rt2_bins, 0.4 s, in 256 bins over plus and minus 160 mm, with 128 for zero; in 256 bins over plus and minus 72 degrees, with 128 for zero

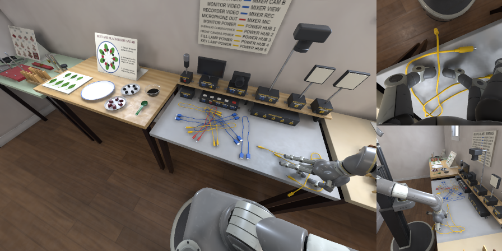R 370 -345 5, 6 11 -99, 50 86 12, 12, tips 0 -19 158, 30 125 156, 0 17 160, -30 125 157. Base. Head 16 52. Camera 12 177 701, 59 17 -79, 28 -96 0

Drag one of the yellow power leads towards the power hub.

0 128 128 128 128 128 128 255 128 132 128 128 128 128 128 123 128 128 128 128 128 128 128 128 128
